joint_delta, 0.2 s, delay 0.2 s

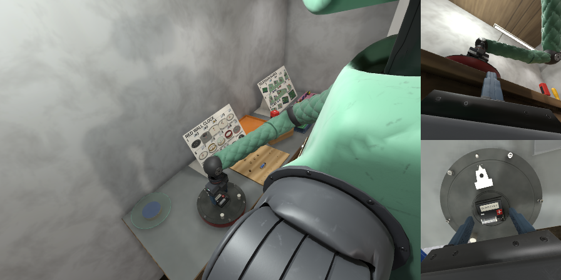R joints 44 39 -80 118 49 -88 76, 539 -71 80, 0 0 -100, 1 -100 0, 78. L joints 2 7 -67 60 26 105 141, 377 -93 -35, 46 -13 88, -27 -96 0, 0. Torso joints 895. Base. Camera 68 314 888, 61 -52 -60, -72 -67 -16

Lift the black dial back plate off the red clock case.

R488497491479484521492500 B500500500
